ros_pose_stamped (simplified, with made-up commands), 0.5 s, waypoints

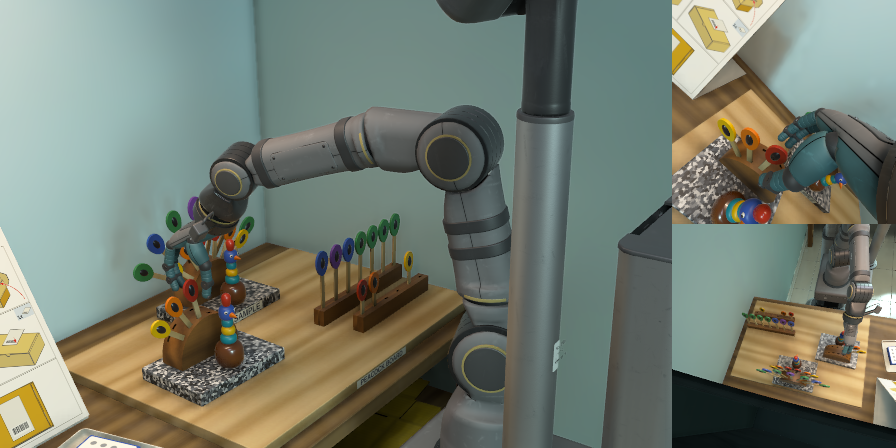R 510 82 160, -3 0 -100, 100 -2 -3, 46, tips 12 10 105, 18 69 106, 4 69 105. Base. Camera -407 950 717, 56 -75 -35, -81 -59 -2
pose: {position: {x: 0.5096, y: 0.0820, z: 0.1600}, orientation: {x: -0.714, y: -0.700, z: 0.012, w: 0.010}}
gripper: {position: 0.0460}
thumb: {thumb_x: 0.0125, thumb_y: 0.0100, thumb_z: 0.1048}
index: {index_x: 0.0181, index_y: 0.0685, index_z: 0.1056}
middle: {middle_x: 0.0037, middle_y: 0.0687, middle_z: 0.1049}
base: {forward: 0.0000, left: 0.0000, turn_left: 0.000}

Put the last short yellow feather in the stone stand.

pose: {position: {x: 0.5099, y: 0.0815, z: 0.1789}, orientation: {x: -0.714, y: -0.700, z: 0.012, w: 0.010}}
gripper: {position: 0.0458}
thumb: {thumb_x: 0.0126, thumb_y: 0.0098, thumb_z: 0.1049}
index: {index_x: 0.0180, index_y: 0.0691, index_z: 0.1056}
middle: {middle_x: 0.0037, middle_y: 0.0687, middle_z: 0.1048}
base: {forward: 0.0000, left: -0.0001, turn_left: 0.000}
